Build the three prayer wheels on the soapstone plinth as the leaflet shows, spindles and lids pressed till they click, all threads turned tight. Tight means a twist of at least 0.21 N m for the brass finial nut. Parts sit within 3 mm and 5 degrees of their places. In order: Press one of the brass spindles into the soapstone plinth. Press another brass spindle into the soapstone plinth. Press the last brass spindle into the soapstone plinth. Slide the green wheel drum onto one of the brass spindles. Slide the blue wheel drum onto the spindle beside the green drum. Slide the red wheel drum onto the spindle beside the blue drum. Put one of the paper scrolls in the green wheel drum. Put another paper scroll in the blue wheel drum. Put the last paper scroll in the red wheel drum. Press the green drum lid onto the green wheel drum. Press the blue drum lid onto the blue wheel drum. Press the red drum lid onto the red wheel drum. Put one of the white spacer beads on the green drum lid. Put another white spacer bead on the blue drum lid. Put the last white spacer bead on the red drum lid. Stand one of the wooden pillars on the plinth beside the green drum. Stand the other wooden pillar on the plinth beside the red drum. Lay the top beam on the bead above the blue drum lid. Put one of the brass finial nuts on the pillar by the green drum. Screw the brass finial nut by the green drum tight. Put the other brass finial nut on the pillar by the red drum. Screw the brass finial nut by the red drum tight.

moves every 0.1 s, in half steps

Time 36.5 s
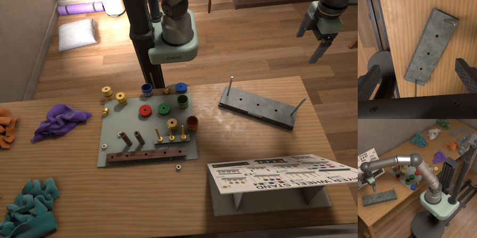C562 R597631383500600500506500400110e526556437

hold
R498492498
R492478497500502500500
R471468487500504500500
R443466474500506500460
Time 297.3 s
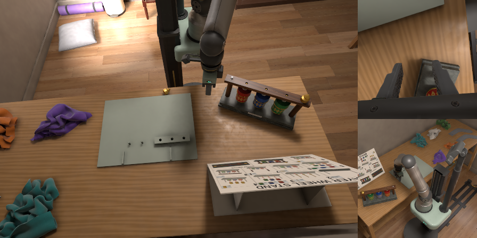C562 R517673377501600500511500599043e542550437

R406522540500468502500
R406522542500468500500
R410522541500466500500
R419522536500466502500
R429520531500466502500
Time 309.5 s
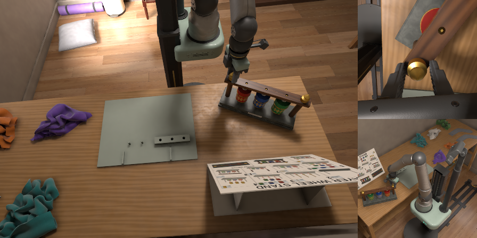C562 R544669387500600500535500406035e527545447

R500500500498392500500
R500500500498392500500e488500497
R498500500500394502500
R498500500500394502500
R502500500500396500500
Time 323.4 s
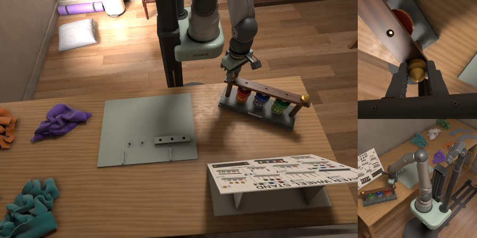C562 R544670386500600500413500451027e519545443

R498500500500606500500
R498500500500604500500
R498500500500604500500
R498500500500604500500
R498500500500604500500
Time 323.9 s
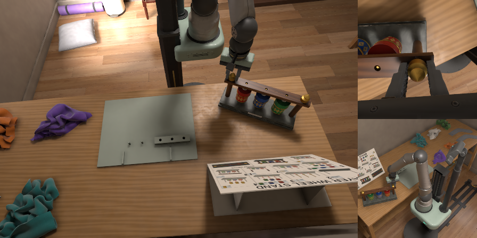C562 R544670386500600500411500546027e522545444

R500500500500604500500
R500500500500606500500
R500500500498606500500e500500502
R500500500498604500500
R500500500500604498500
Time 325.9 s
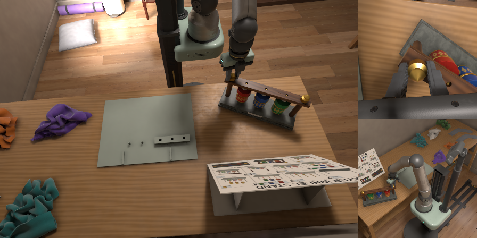C562 R544670387500600500597500524027e534545448

R500502500500516500500e533504509
R500500498500512500500
R500500498500506500500e512502503
Re508500503
hold
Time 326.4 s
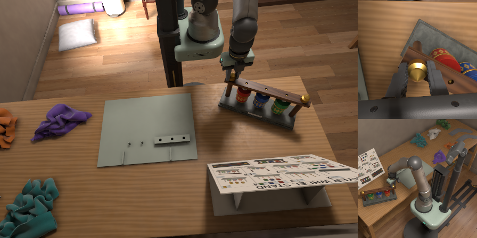C562 R544670387500600500599500517027e539546449

R500500498498500500510
R500500498498500500509
R500502502500498500500
R500502502500472500500
R500500500500430500500
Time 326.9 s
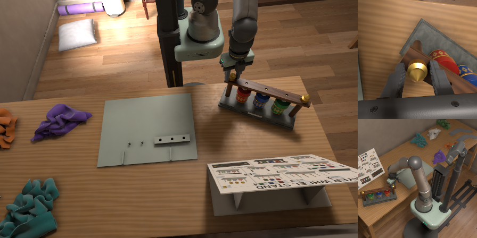C562 R544670387500600499595500532036e539546449

R498498500500404500500
R500500500500396500500
R500500500500396500500
R500500500500396500500
R500500500500396502500
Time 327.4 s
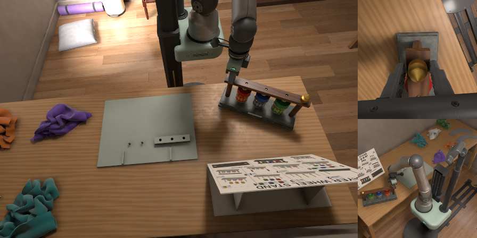C562 R544670387500600500526500597036e535545448

R500500500500396502500
R500500500500396500500
R500500500500396500500
R500500500500396500500
R500500500500396500500
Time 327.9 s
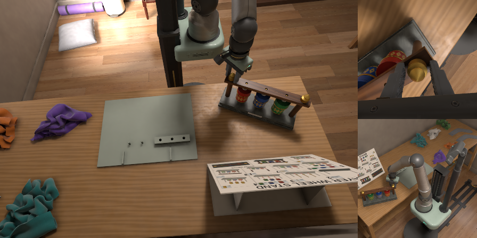C562 R544670387500600500433500574036e533545448

R500500500500396500500
R500500500500396500500
R500500500500396500500
R500500500500396502500
R500500500500396502500
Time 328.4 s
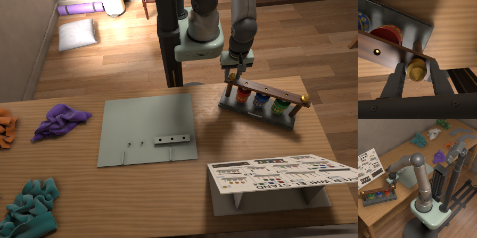C562 R544670387500600500401500485036e531545447

R500500500500394500500
R500500500500396500500
R500500500500396500500
R500500500500396500500
R500500500500396500500
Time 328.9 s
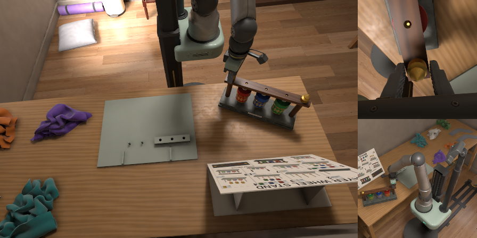C562 R544670387500600500459500409036e530545447

R500500500500396500500
R500500498498396500500
R500500500498396500500
R500500500500396502500
R500500500500396502500
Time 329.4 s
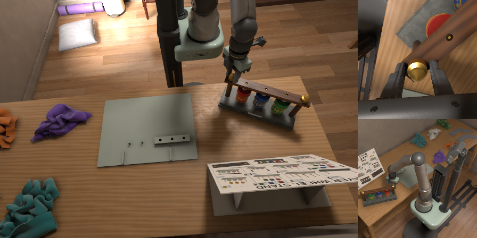C562 R544670386500600500554500416036e528545446

R500500500500396500500
R500500500500396500500
R500500500500396500500
R500500500500418500500
R500500500500452500500
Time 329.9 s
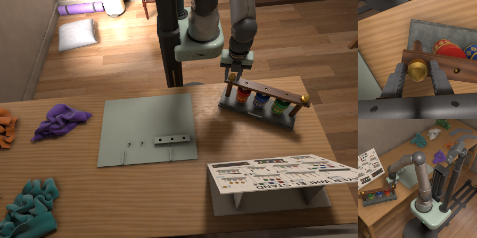C562 R544670387500600500599500486036e527545446

R500500500500476500500
R500500500500482500500
R500500500500482500500
R500500500500482500500
R498500500500482500500
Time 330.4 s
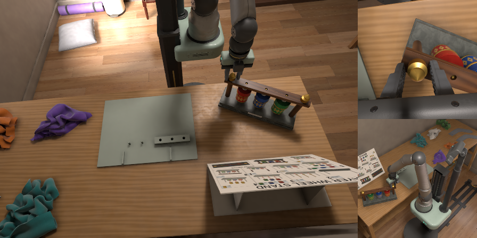C562 R544670387500600500600500505036e527545446

R498500500500482500500
R500500500500482500500e492500497
R502500500500482500500
R500502500500482500500e479500492
R500502500500482500500e469502489
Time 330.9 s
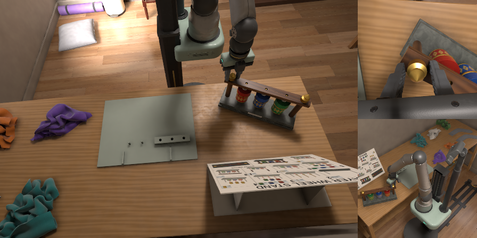C562 R544670387500600500598500522036e524545445

R498500500500482500500e463502488
R500498500500480500500e463502488
R500500500500478500500e463504488
R500500500500478500500e462506486
R500500500500480500500e462506486
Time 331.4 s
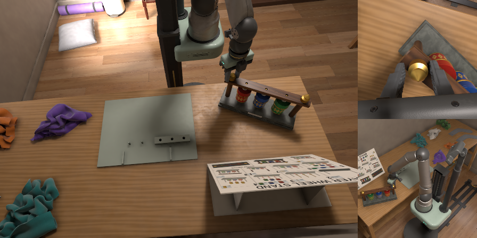C562 R544670387500600500591501541036e514546442

R500500500500480498500e462506486
R502500500500478498500e462508486
R502500500500478500500e460510484
R500500500500480500500e460512482
R498500500500484500500e469510487
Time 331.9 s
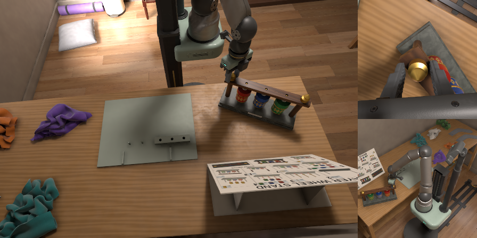C562 R544670386500600500582500558036e504548438

hold
hold
R502500500500500500478
hold
hold
hold
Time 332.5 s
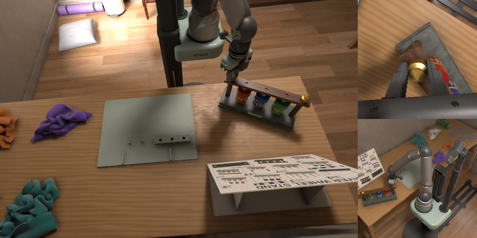C562 R544670387500600500580500559027e502549437

R500500500500504500500
R500500500500540500500
R500500500500582500500
R498500500500600500500
R498500500500604500500
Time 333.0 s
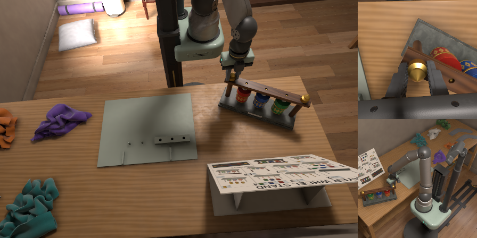C562 R544670387500600500600500503027e508547439

R498500500500604500500
R498500500500604500500
R498500500500604500500
R498500500500604498500e513498505
R498500500500604498500
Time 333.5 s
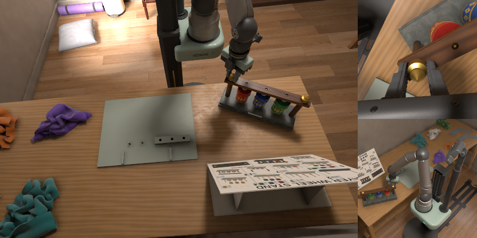C562 R544670387500600500557500418027e514546442

R498500500500604500500
R498500500500604500500
R498500500500604500500
R498500500500604500500
R498500500500604500500
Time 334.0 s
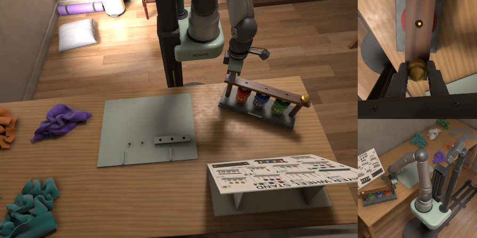C562 R544670387500600499463499407027e518545443

R498500500500604500500
R498500500500604500500e502502500
R498500500500604500500
R498500500500604498500
R498500500500604498500
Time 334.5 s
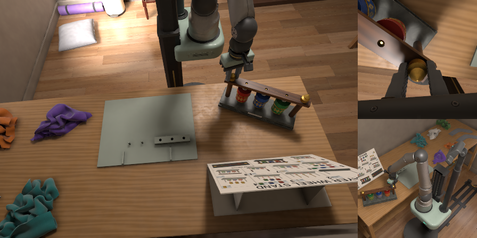C562 R544670387500600499402500480027e520545444

R498500500502604500500
R498500500502604500500
R498500500500606498500
R498500500500606500500
R500500500500604500500
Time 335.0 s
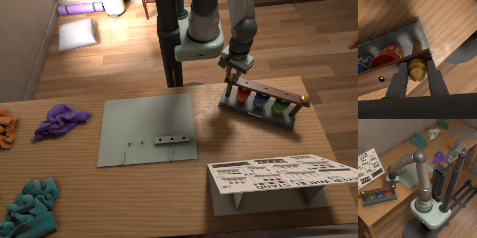C562 R544670387500600500430500572027e523545444

R500500500500604500500
R500500500500604500500e500500500
R500500500500604500500
R500500500500604500500
R500500500500604500500
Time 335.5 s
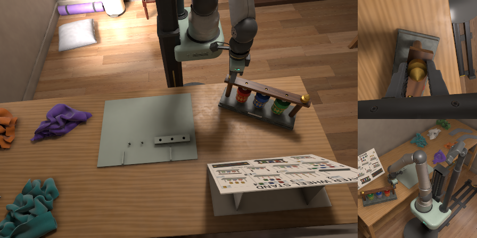C562 R544670387500600500522500598027e524545444

R500500500500604498500
R500500500500604498500
R500500500500600500500
R500500500500572500500
R500500500500538500500
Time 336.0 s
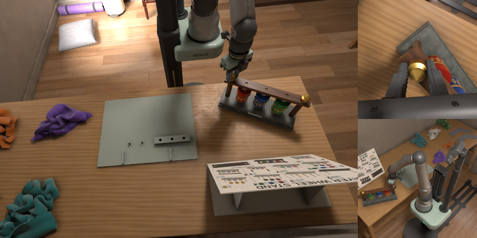C562 R544671387500600500586500551027e525545445

R500500500500522500500
R498500500500518500500
R498502500500518500500e516500502
R498502500500518500500e529502507
R500502500500518500500e533502509
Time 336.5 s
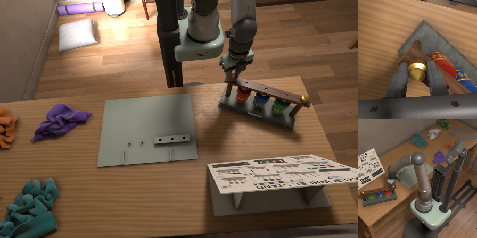C562 R544671387500600500594500535027e529545446

R500502500500518500500e533504509
R500502500500518500500e535504508
R498502500500518500500e535504508
R498502500500518500500e535504506
R500502500500514500500
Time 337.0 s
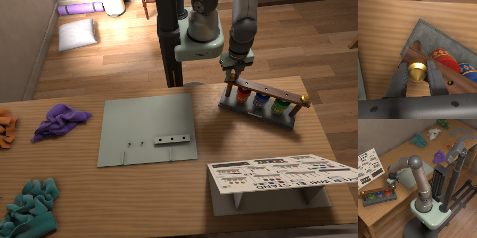C562 R544671387500600500598500518027e538546448

hold
hold
R498500500500500500510
R498500500500500500509
hold
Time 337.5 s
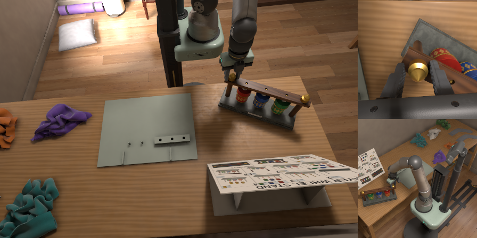C562 R544671387500600500599500516036e538546449

hold
R502500500500488500500
R502500500500450500500
R500500500500414500500
R498500500500400500500
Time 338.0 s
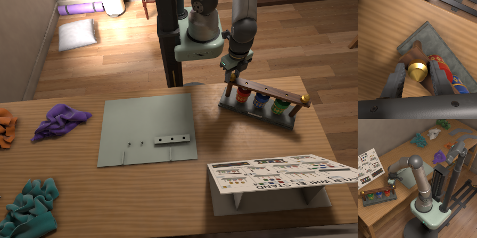C562 R544671387500600500582500558036e537546448

R500500500500396500500
R500500500500396500500
R500500498500396500500
R500500500500396500500
R500500500500396500500
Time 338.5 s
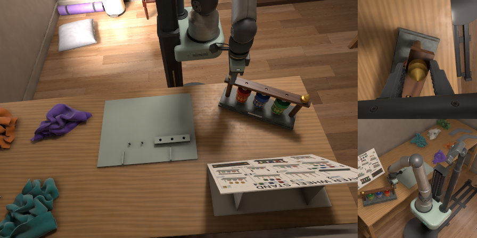C562 R544671387500600500497500600036e534545447

R500500500500396500500
R500500500498396500500
R500500500498396500500
R500500500500396502500
R500500500500396502500
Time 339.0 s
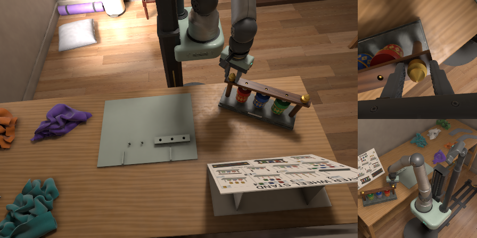C562 R544671386500600499414500552036e532545447

R500500500500396500500
R500500500500396500500
R500500500500396500500
R500500500500396500500
R500500500500396502500
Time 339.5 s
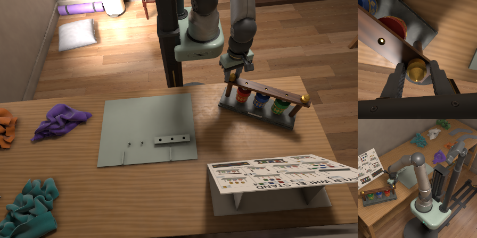C562 R544671386500600500410500457036e530545446

R500500500500396502500
R500500500500396500500
R500500500500396500500
R500500500500396500500
R500500500500394500500
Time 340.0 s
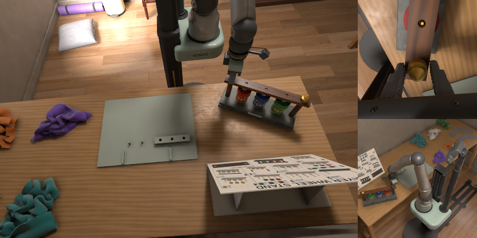C562 R544671387500600500487500401036e529545446

R500500500500396500500
R500500500498396500500
R500500500498396500500
R500500500500396502500
R500500500500396502500
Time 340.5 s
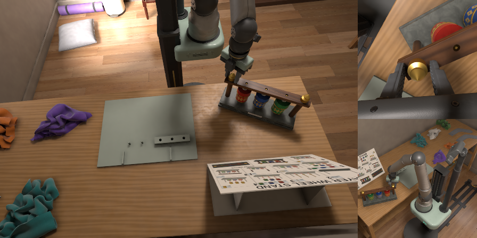C562 R544671387500600500576500435036e528545446

R500500500500396500500
R500500500500404500500
R500500500500436500500
R500500500500466500500
R500500500500478500500
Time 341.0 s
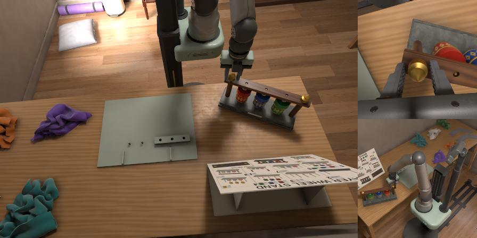C562 R544671387500600500600500493036e527545445

R500500500500482500500
R500500500500482500500
R500500500500482500500
R500500500500482500500
R500500500500480500500
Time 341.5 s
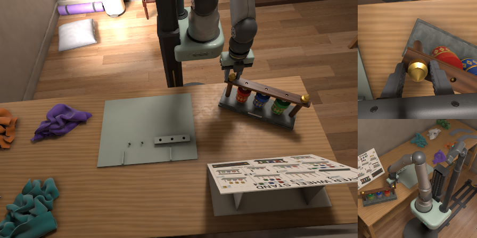C562 R544671387500600500599500511036e527545445

R500500500500480500500e492502497
R500502500500482500500e479502494
R498502500500482500500e471502491
R500500500500480500500e467502487
R500500500500480500500e463502488
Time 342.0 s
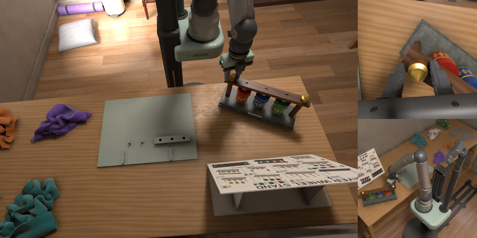C562 R544671387500600500596500529036e521545443

R500500500500480500500e463504488
R500500500500478500500e462504486
R500500500500478500500e462506486
R500500500500480500500e462506486
R500500500500480500500e462508486
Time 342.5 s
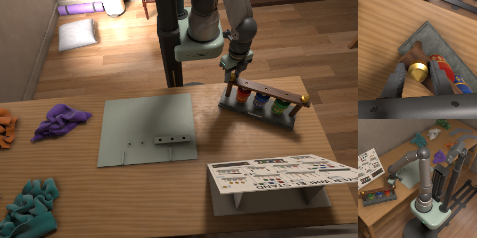C562 R544671387499600499588501548036e511547440

R502500500500478498500e460510484
R500500500500478498500e460512484
R500500500500484500500e468510485
hold
R502500500500498500500
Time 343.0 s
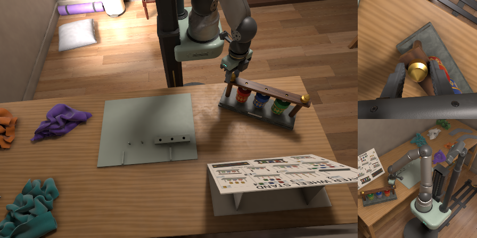C562 R544671386500600499581500559036e502549437

hold
R498500500500500500478
hold
hold
hold
R498500500500520500500e494502497
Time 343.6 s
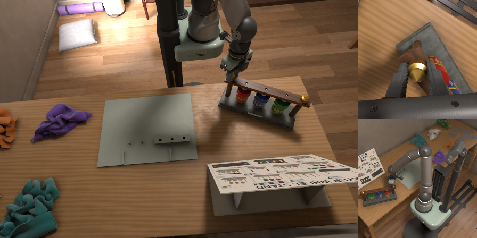C562 R544671387500600499580500559027e502549437

R498500500500560500500
R498500500500592500500
R498500500500604500500
R498500500500604500500
R498500500500604500500
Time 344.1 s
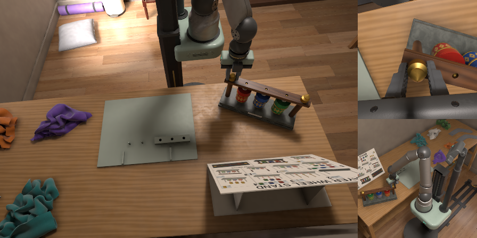C562 R544671387500600499599500485027e509547439

R498500500500604500500
R498500500500604500500
R498500500500604498500
R498500500500604498500
R498500500500606500500
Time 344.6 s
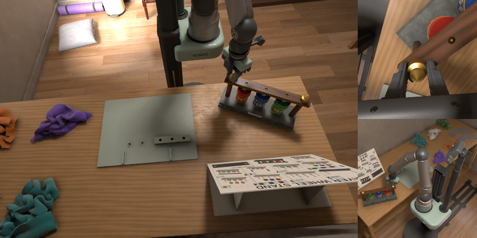C562 R544671387500600500542500409027e515546442

R498500500500604500500
R498500500500604500500e506500503
R498500500500604500500
R498500500500604500500
R498500500500604500500
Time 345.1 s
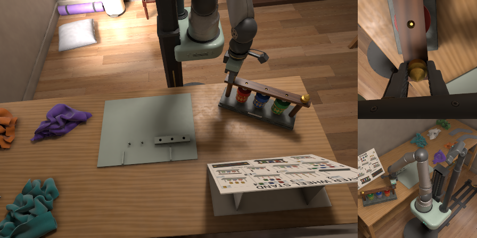C562 R544671387500600499448500415027e518545443

R498500500500604500500
R498500500500602498500
R498500500500602498500
R498500500500604500500
R498500500502604500500
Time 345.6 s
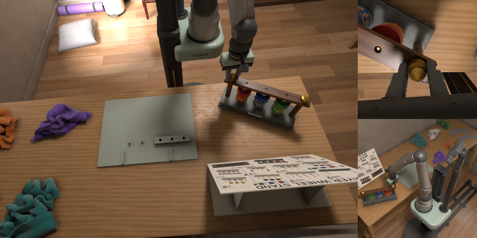C562 R544671387500600499400500496027e521545444

R498500500500604498500e500500500
R498500500500604498500
R498500500500604500500
R500500500500602500500
R500500500500602500500
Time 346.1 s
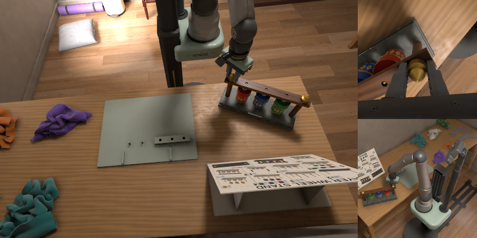C562 R544671387500600500441500581027e523545444

R498500500500604500500
R498500500500604498500
R498500500500594498500
R500500500500576500500
R500500500500566500500
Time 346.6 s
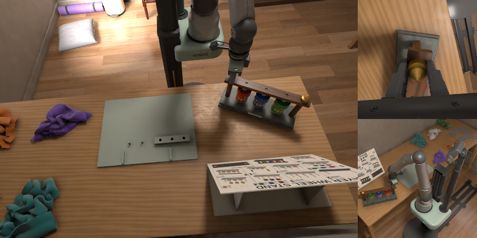C562 R544671387500600500525500597027e525545444

R500500500500562500500
R500500500500560500500e496502498
R500500500500560500500
R498500500500560500500
R500500500500560500500
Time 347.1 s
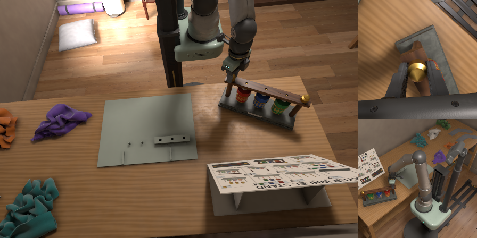C562 R544671387500600500573500568028e525545444

R500500498500550500500
R500500498500528500500
hold
hold
R498500500500508500500
